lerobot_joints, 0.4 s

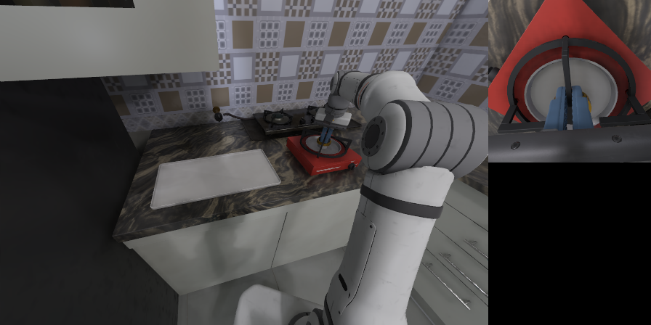R joints -2 22 76 -3 73 17, 654 12 126, 16 -4 -99, 25 97 0, 6. Torso joints 327. Camera 6 173 479, 74 21 -64, 27 -96 0
{"j1.pos": -2.1, "j2.pos": 22.4, "j3.pos": 75.9, "j4.pos": -2.7, "j5.pos": 72.7, "j6.pos": 17.4, "grip.pos": 5, "t1.pos": 327.3}

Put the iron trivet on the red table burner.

{"j1.pos": -2.2, "j2.pos": 22.1, "j3.pos": 77.5, "j4.pos": -3.0, "j5.pos": 70.9, "j6.pos": 17.6, "grip.pos": 0, "t1.pos": 327.5}
